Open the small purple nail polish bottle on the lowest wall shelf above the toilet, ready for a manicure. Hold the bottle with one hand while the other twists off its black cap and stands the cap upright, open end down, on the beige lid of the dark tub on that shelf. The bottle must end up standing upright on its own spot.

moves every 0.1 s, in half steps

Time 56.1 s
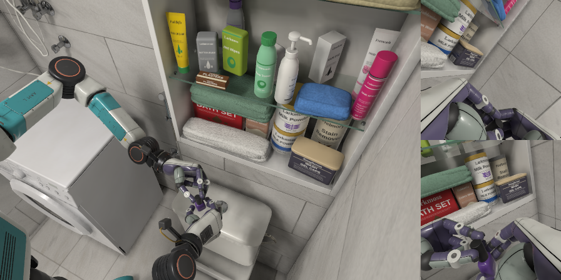C552 R483683334474558578595500531032t515524622i524571623m506572623r491531578l482532570e459649209 L482673337531522408405499468011t515467622i524442622m507440622r492471564l483469557e387629418

Rt500503500i500496500m500496500
R500498498t500505500i500494500m500495500
Ri500494500m500495500
Rt500504500i500494500m500495500
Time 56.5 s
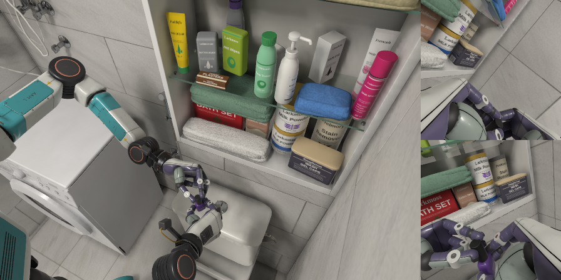C552 R483683334474558578595500531024t515527622i524566623m506568623r491531578l482532570e459649209 L482673337531522408405499468011t515467622i524442622m507441622r492471564l483469557e387629418

Rt500499500i500494499m500499500 Lt504481493
Rt500506498i499496499m500496498
Rt502518494i498492498m499491496r501499496l501500498
Rt503529488i498487496m499486494l502499496
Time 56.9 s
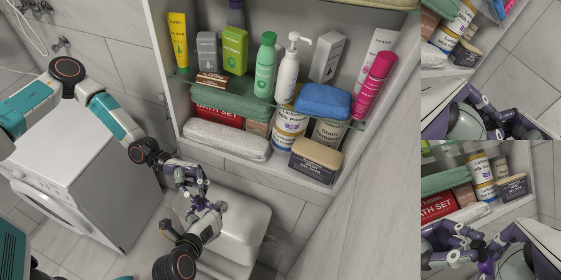C552 R483683334474558578595500531022t515528622i523564623m506566623r491531577l482532569e459648209 L482673337531522408405499468011t516467622i524442622m507441622r492471564l483469557e387629418

Rt504530487i498485496m499486494r501499496 Lt502485495i498506498m499505498
Rm500486494r500499496l502499496 Lt501495498i499502499m500502499r500500499
Rr500499496l501499496 Lt500501500i500499500m500499500r500501500l499500500
Rr500499496 Lr499500500l499500500
Rr500499496l501499496 Lt500501500m500499500r500500499l501500500
Rr500499496 Li500499500m500499500r500499500l501500500
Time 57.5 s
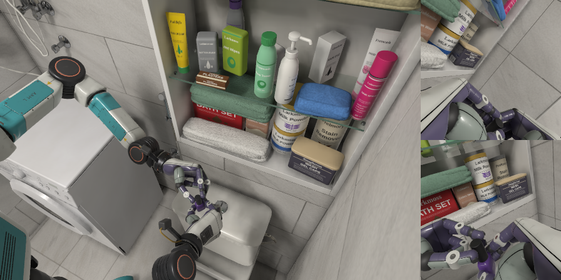C552 R483683334474558578595500531020t515529621i524564623m507566622r492529571l484530562e459649209 L482673337531522408405499468015t515470623i524440622m507439623r492471565l482469556e387629418

Lt500503500i500497501m500497500
Rr500499496l500501498 Lt500505500i500489501m500493500r500500503l500500502
Li500492500r500501506l500500508
Rt503528488r500500496 Lt500502499i500495500r499499510l500500507
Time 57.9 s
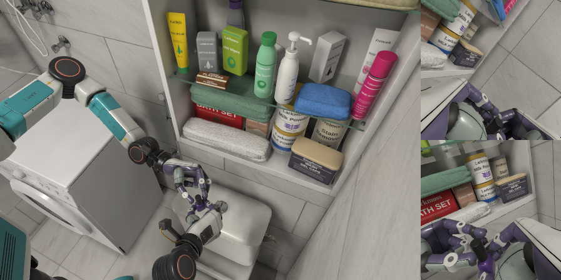C552 R483683334474558578595500531020t515529621i524564623m507566622r492528568l484530559e459649209 L482673337531522408405499468026t515474623i524432624m507433623r492471567l483469558e387629418

Rl500501499 Ll499499510
Lt500499500
Rr500500497l500500499 Lt500499500r500498504l499498506
L498502498l500499502
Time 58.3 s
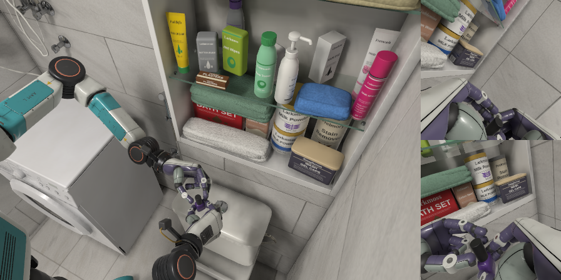C552 R483683334474558578595500531020t515529621i524564623m507566622r492528566l483531557e459649209 L482673337531522408405499468027t515473622i524431623m507432623r491470576l482468568e387629418

L495504497r500499502l500499502
Ll500500502
hold
L500500498
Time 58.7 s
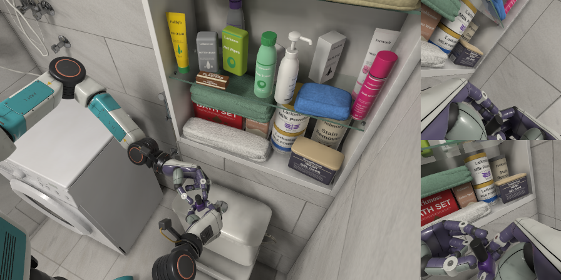C552 R483683334474558578595500531020t515529621i524564623m507566622r492528565l483531556e459649209 L481674337531522408405499468026t515473622i524431623m507432623r492469578l481468570e387629418

hold
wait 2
Lt500497500i500504500m500503500
Lt500495500i500505500m500504500
Li500505500
